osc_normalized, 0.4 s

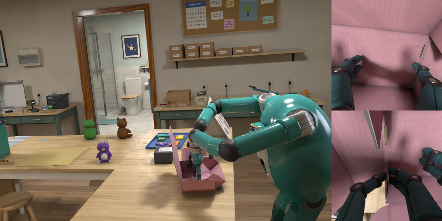R 510 -111 48, 30 1 -95, -4 100 0, 0, tips 0 -8 144, 12 8 147, -12 6 146. L 473 39 28, 0 1 -100, -5 100 1, 115, tips 0 67 146, 12 -64 148, -12 -65 148. Base. Camera 523 1587 732, 6 -98 -21, -100 -4 -8

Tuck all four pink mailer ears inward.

[0.000, 0.000, 0.000, 0.000, 0.000, 0.000, 1.00, 0.000, 0.000, 0.000, 0.000, -0.016, -0.012, 0.000, 0.000, 0.000, -0.049, 0.034, 0.429, -0.059, 0.015, 0.228, -0.41, 0.000, -0.046, 0.000, 0.000, 0.077, 0.001, 0.000, 0.075, 0.001, 0.000, 0.000, 0.000]
